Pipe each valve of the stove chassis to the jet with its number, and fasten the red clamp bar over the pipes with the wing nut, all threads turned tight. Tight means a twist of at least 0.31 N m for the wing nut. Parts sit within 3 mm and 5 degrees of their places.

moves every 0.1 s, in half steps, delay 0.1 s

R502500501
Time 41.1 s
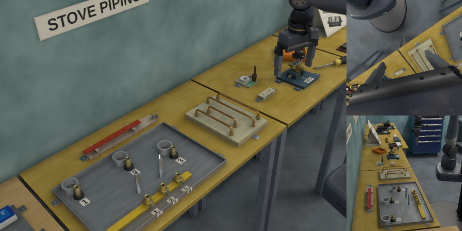C535 R586643507500600500411500455110e655575458

B501503500
B503511500
B505522500
R497500498 B507533500
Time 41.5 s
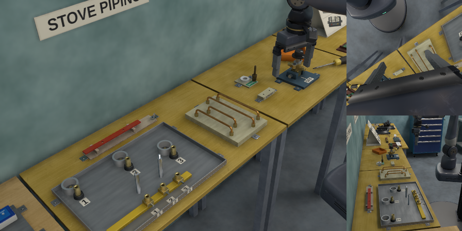C535 R582643506500600499411500455110e650575457

B510542500
B512550500
B513557500
B514561500
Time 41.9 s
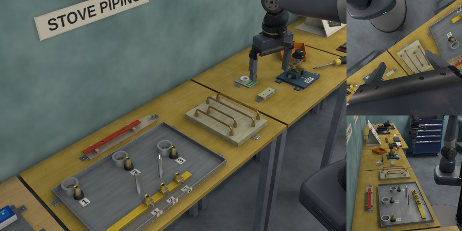C535 R561643500500600499411500455110e629575451

B515563500
B515564500
B515563500
B514559500
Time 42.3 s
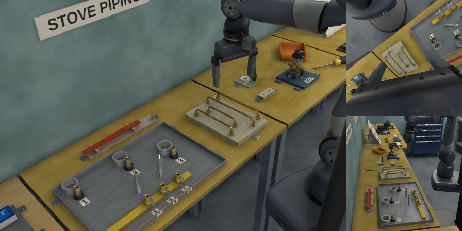C535 R532643493501600500411500455110e601575444

B513554500
B511547499
B508537499
B506528500
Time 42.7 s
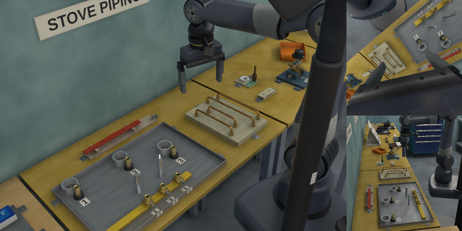C535 R512643488501600500411500455110e581575439

B504518501
hold
hold
hold
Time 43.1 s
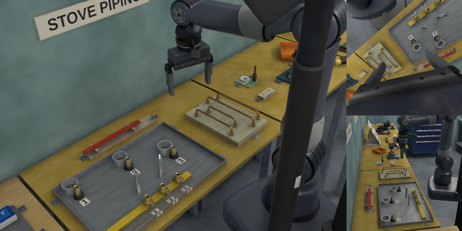C535 R507643487501600499411500455110e576575438

hold
hold
R511516520500496500460
R521532544500490500460
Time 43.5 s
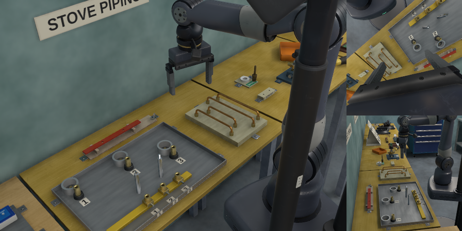C535 R507644488500600500411500455110e576575438

R528546561500486500460
R531554571502484501460
R534560577502482501466
R536562581502482501500
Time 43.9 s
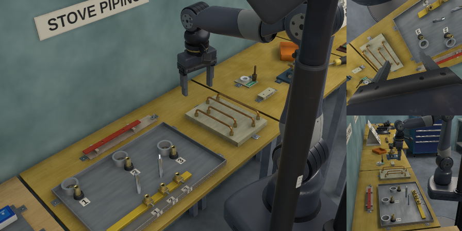C535 R514656504500600500417500444072e571576444

R537566580500482500500
R534566577501482498500
R531568571503486500500
R528568561503490500500
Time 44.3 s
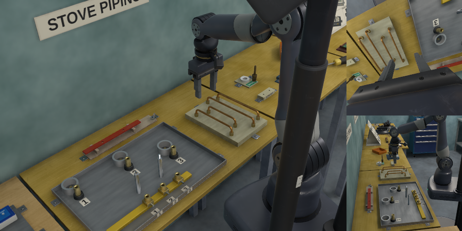C535 R522671520500600499425500434056e565578456

R521560544500494500500
R513550531500496500500
R507530517
R505512506
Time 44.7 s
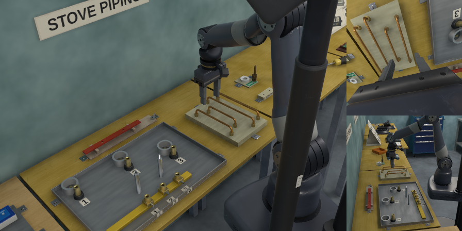C535 R525682528500600499427499431056e562581464

hold
hold
hold
R500500500
hold
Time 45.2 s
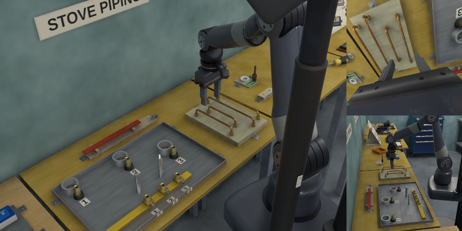C535 R525683528500600500427500431056e562581464

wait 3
R503498500
R504498498
hold
hold
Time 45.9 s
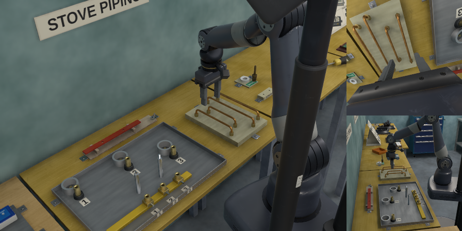C535 R526683528500600500427500431056e562581464

hold
R509502501500500500462
R519508501
R532516500
R539524500500498500500
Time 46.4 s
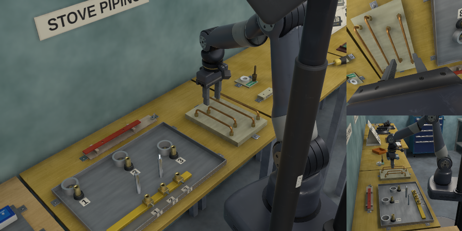C535 R528684528500600500427500431037e563581464

R538532502
R532538503
R522540500
R510540500
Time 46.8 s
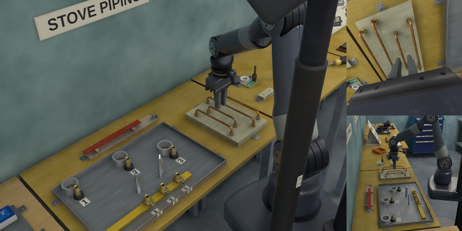C535 R536691528500600499428500431018e564581467

R503536500
R500530500
R501522498
R501512498
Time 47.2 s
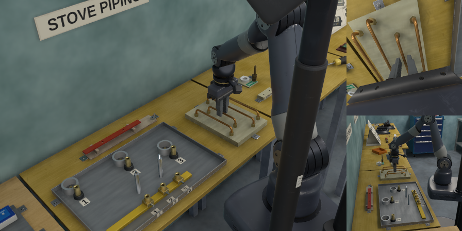C535 R536699528500600499428500431018e562583471

R500504500
hold
hold
R503500500500500500482
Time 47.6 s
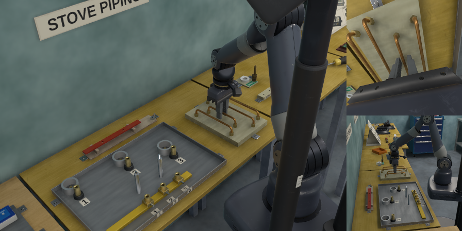C535 R536700528500600500428500431018e562583472

hold
hold
R500498500
hold
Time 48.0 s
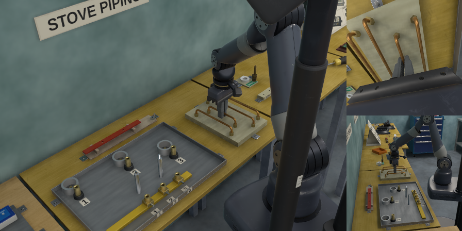C535 R536700528500600500428500431005e562584472

hold
hold
R501486498
R501468498
R501448496
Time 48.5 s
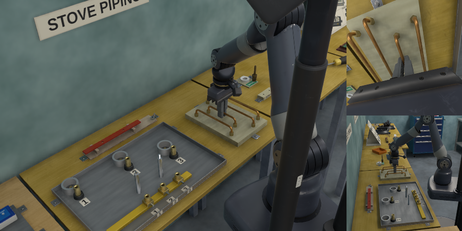C535 R536698528500600499428500431005e563583470

R499432492500504500500
R491418482500510500500
R482414470500516500500
R473428452500522500500
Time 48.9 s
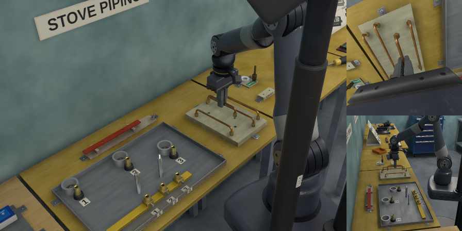C535 R535685527500600500426500433005e565580462

R464448436500526500500
R454470422499526502500
R447486412499526502500
R444496405499528502500
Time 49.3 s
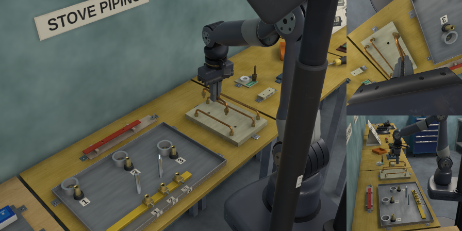C535 R525673511500600500413500450005e570576447

R443500404499528502500
R443500404499528502500
R443502407499528502500
R445508408499528502500
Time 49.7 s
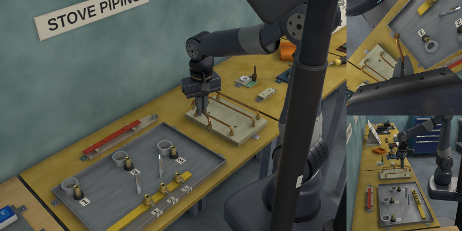C535 R513672490500600501405500470005e572575441

R451512417497524500500
R461516434497520500500
R470520452499516502500
R482516473499510502500
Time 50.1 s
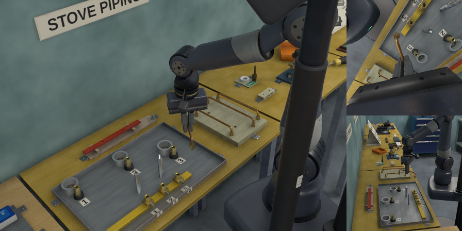C535 R503675473501600500401501486005e569576441

R494508488
hold
R500500500
hold
